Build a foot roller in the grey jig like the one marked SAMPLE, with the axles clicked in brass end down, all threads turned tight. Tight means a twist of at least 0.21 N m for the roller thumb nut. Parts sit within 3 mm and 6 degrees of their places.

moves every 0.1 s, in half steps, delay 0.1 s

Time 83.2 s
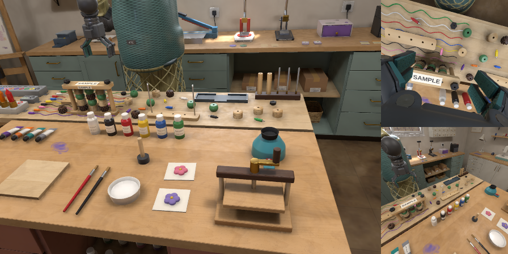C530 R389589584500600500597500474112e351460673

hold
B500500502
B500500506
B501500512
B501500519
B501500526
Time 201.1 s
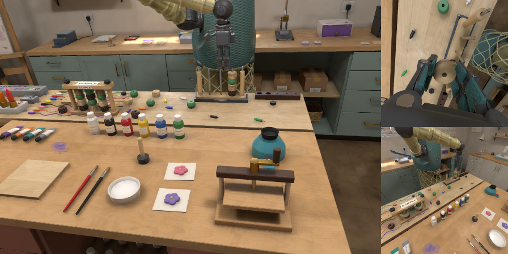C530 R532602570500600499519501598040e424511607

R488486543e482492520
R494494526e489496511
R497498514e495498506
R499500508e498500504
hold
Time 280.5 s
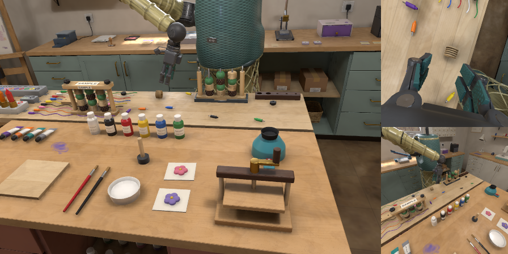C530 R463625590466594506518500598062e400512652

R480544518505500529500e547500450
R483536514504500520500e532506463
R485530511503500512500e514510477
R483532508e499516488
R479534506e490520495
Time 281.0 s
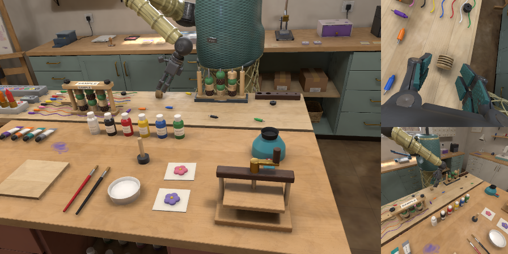C530 R458635594448585510518500598063e409512642

R477538506e486522497
R477538506e488522497
R482532504e490518499
R486524503e492514499
R492512501e494508499
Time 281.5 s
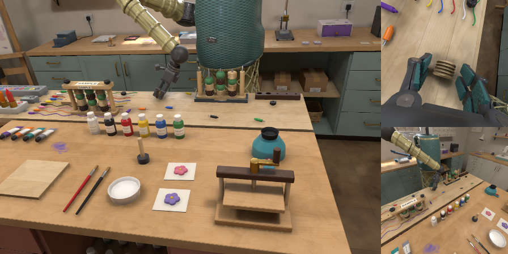C530 R452645595448585510518500598063e406518640

Re498502500
R502500500
hold
R502500500500500500460
R500500500500500500460
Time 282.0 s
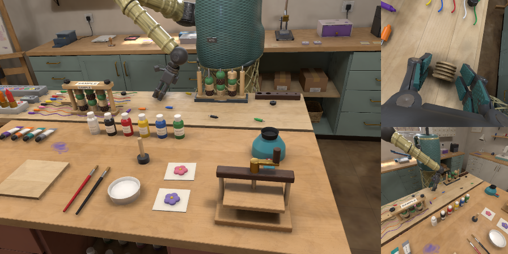C530 R451646595448585510518500598062e406519640

R500500500500500500460
R500502500500500500460
R500502500500500500490
R500502500500500500490
R500502500500500500490
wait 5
R500488500
R500474500
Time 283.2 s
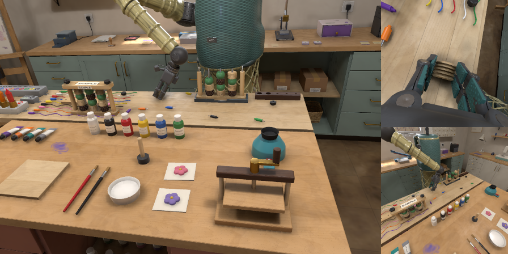C530 R451646595448585510518500598042e406518640

R498464500e492482521
R494464497498500496500
R492476495497500488500
R494490495496500478500
R496496496495500469500
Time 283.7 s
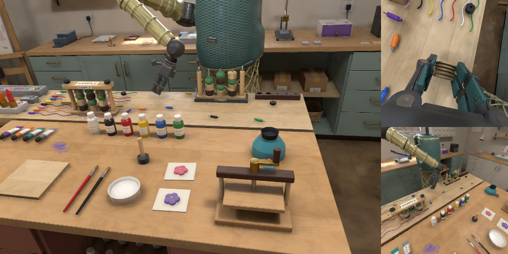C530 R450638594454588508518500598042e402515647

R494496495493500465500e427532573
R492498497491500463500
R492500497492500461500
R495500493492500461500
R493498493493500463500
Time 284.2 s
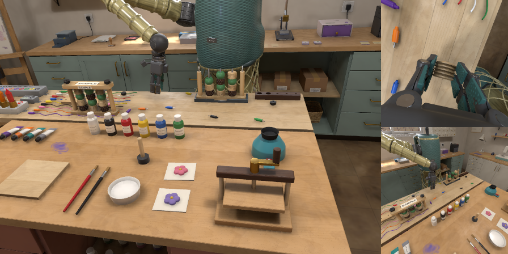C530 R449638593485599503518500598042e385522665

R491498493493500463500e445556571
R491500493493500463500e447562569
R491502493491502463500
R492500495492500461500
R493498493492500461500
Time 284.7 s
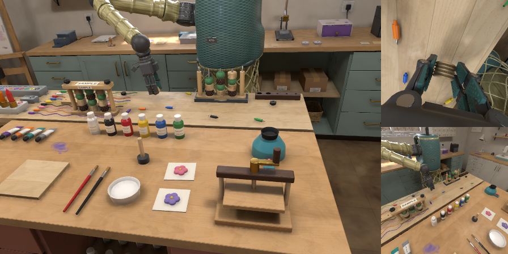C530 R446637591520598496519500598042e371537683

R493500493493500463500
R494502495493500463500
R494502495491500463500e477568548
R494502495491500463500
R494502495493500463500
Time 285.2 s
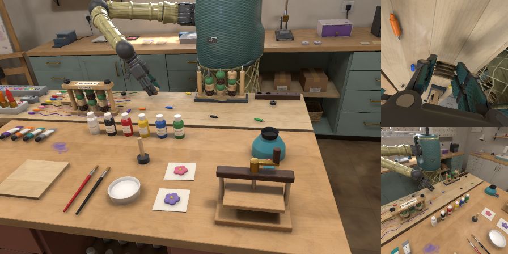C530 R444637590552585490518500598042e364552697

R496502496495500467500
R498504498495500473500
R496518498
R494532495499502494500
R496534496
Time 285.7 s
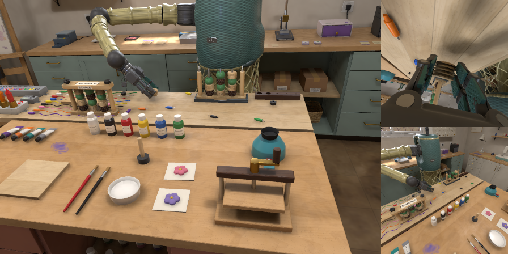C530 R443640589569571487518500598042e361565704

R498530498500500500500
R500518500
hold
hold
R502500500
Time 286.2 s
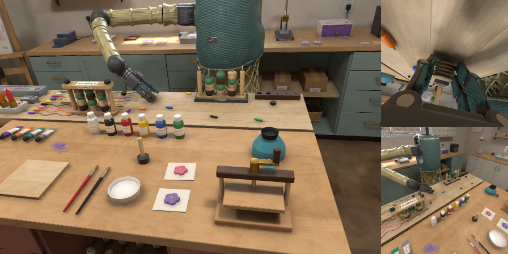C530 R442645588570570487519500598042e361567703

hold
hold
hold
R502500500500500500516
hold
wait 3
